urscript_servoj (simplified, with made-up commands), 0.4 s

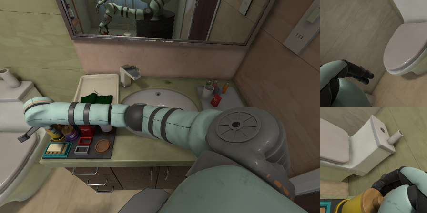R joints 61 11 -44 66 44 -85 72, 610 3 78, 0 0 -100, 100 9 0, 36, tips 12 15 104, 18 64 105, 3 63 105. L joints 120 77 -147 136 -164 69 -67, 399 329 137, 0 0 -100, -87 -50 0, 81, tips 13 10 103, 18 -89 104, 3 -90 105. Torso joints 274. Base. Head -46 45. Camera 98 -57 600, 42 -51 -75, -72 -69 7
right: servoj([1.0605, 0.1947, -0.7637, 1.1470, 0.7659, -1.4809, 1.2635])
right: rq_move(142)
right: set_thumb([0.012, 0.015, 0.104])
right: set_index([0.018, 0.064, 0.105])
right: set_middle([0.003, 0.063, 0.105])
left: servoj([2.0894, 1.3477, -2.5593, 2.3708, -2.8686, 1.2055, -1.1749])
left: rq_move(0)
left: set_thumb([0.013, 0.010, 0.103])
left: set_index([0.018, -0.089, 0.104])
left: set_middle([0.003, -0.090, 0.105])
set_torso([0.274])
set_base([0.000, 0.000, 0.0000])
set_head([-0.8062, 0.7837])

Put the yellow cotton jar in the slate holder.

right: servoj([1.0613, 0.1889, -0.7685, 1.1279, 0.7601, -1.4671, 1.2570])
right: rq_move(189)
right: set_thumb([0.013, 0.026, 0.102])
right: set_index([0.018, 0.058, 0.104])
right: set_middle([0.004, 0.059, 0.104])
set_base([0.000, 0.000, 0.0001])
